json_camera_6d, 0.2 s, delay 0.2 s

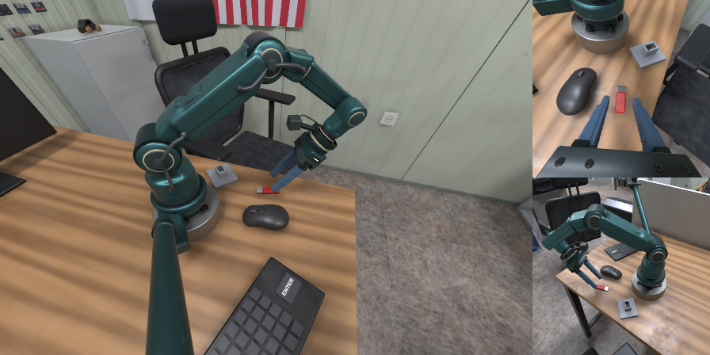R 24 6 505, -61 58 54, -5 -71 70, 42. Camera 409, 0 -70 -71
{"arm": {"position": [0.024, 0.006, 0.505], "rotation": [-0.787, -0.406, -0.464, -0.050, -0.708, 0.705], "gripper": 0.042}}

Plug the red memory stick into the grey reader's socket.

{"arm": {"position": [0.023, 0.012, 0.510], "rotation": [-0.789, -0.407, -0.460, -0.046, -0.707, 0.706], "gripper": 0.042}}
